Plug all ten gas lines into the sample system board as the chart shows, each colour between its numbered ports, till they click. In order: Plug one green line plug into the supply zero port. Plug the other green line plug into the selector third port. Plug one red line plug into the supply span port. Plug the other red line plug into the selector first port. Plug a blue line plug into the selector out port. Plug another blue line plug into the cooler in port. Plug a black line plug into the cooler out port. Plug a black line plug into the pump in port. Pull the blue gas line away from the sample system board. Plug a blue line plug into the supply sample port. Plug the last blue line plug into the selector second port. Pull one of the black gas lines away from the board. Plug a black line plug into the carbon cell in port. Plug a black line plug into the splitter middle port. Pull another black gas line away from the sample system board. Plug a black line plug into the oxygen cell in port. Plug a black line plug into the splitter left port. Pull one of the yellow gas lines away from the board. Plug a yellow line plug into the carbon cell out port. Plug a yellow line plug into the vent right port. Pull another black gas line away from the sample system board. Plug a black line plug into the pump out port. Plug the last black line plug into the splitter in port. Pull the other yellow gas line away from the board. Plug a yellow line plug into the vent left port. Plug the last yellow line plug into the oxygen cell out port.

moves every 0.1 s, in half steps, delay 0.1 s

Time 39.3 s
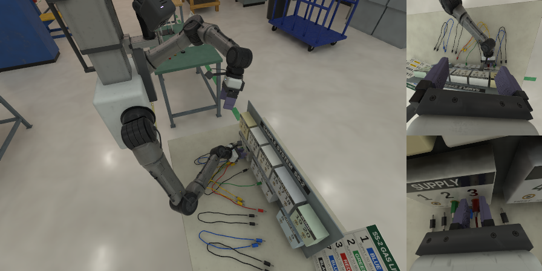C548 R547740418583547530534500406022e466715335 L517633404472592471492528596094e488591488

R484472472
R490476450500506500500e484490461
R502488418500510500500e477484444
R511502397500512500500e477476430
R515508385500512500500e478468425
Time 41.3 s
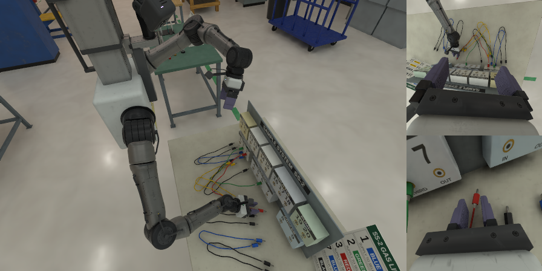C548 R554752340588547504504500400028e449698299 L517633404472592471492528596094e488591488

hold
hold
R510508501500498500500
R523516503
R530518504
R530518504
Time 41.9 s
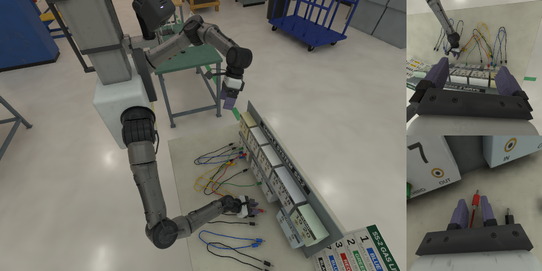C548 R556754340588547504505500400028e450699301 L516633403472592471492528596094e488591488

R519516501
R506510499
hold
hold
hold
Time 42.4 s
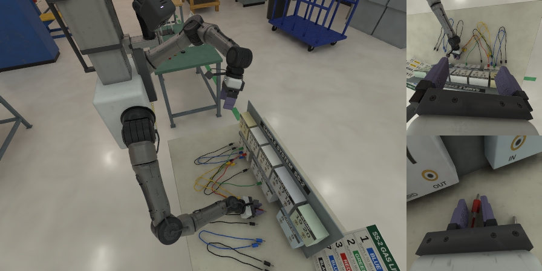C548 R560757340588547504505500400027e453701304 L517633403472592471492528596094e488591488

R500500500500500500472
hold
hold
hold
hold
hold
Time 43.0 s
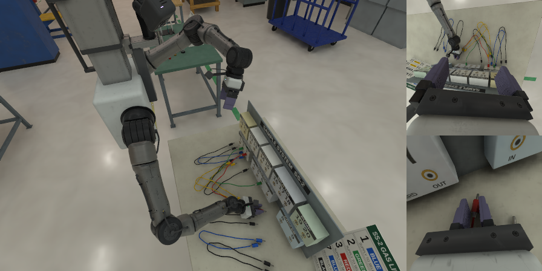C548 R560757340588547504505500400018e453701304 L517633403472592471492528596094e488591488

hold
hold
R500498500
R497486502
R494472506500498500500
R488456523500496500500
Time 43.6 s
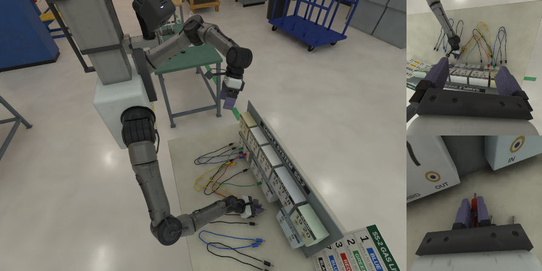C548 R559755341588547505505500400015e453700303 L517633404472592471492528596094e488591488

R480442546500492500500
R474438568500490500500
R475440577500490500500
R475444581500488500500
R473450582500488500500e514504508
